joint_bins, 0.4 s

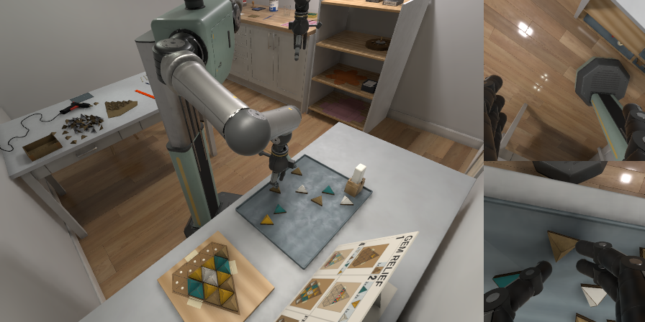R joints 81 43 -114 120 -66 -21 91, 377 -194 911, 1 1 -100, 30 96 1, 26, tips 0 -23 145, 23 21 147, 0 21 147, -23 100 131. L joints 0 122 1 129 -69 25 -136, 366 423 1194, 0 0 -100, 0 -100 0, 126, tips 0 76 145, 23 -74 147, 0 -74 147, -23 -74 147. Torso joints 874. Base. Camera 465 -870 1653, -24 69 -68, 96 26 -7

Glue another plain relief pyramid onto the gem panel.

128 129 128 127 129 128 126 53 128 128 128 128 128 128 128 128 128 128 128 128 128 128 128 128 128 128 128 255 128 128 128 128 128 128 128 128 128 128 128 128 128 128 128 128
